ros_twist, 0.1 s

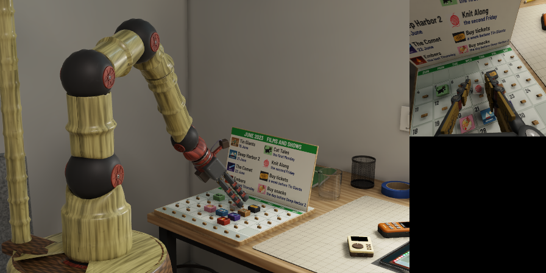R 673 7 58, 57 -29 -77, -45 -89 0, 37. Base. Camera -1053 -1011 785, 81 53 -26, 55 -84 -1

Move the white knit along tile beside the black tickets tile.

twist: {linear: {x: 0.003, y: 0.000, z: -0.028}, angular: {x: 0.00, y: 0.01, z: -0.05}}
gripper: {position: 0.020}
cmd_vel: {linear: {x: 0.000, y: 0.000}, angular: {z: 0.00}}
